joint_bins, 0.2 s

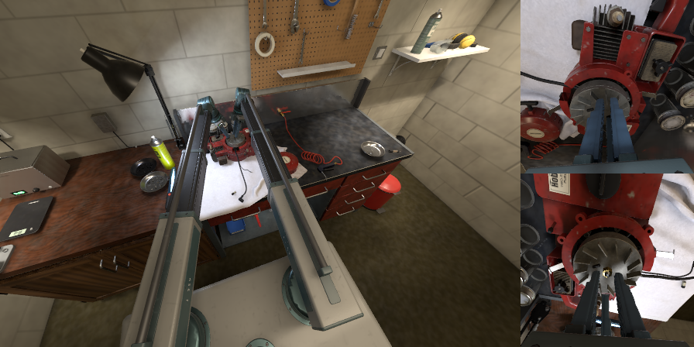R joints 4 235 235 16 -94 -102, 910 -163 174, -5 28 -96, -99 -15 0, 22. L joints -14 221 237 16 -80 -60, 911 -110 178, 11 -31 -95, 95 31 1, 9. Torso joints 815. Camera 36 -25 861, 60 -20 -77, -32 -95 0

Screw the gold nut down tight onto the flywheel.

128 128 128 128 128 128 71 128 128 128 128 128 128 30 126
